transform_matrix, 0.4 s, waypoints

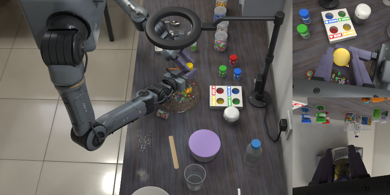R 394 101 119, 59 78 -24, -81 56 -17, 28. L 383 102 154, 65 -29 -70, -41 -91 0, 31. Base. Camera 421 -1015 1498, -12 57 -81, 99 10 -8
right matrix: 0.001 -0.811 0.586 0.394 -0.293 0.560 0.775 0.101 -0.956 -0.172 -0.237 0.119; gripper: 0.028
left matrix: 0.639 -0.412 0.649 0.383 -0.288 -0.911 -0.294 0.102 0.713 0.001 -0.701 0.154; gripper: 0.031
base: 0.000 0.000 0.000

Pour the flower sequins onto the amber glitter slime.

right matrix: 0.012 -0.811 0.585 0.393 -0.284 0.559 0.779 0.103 -0.959 -0.176 -0.224 0.127; gripper: 0.000
left matrix: 0.644 -0.411 0.646 0.384 -0.292 -0.912 -0.289 0.103 0.707 -0.003 -0.707 0.145; gripper: 0.001
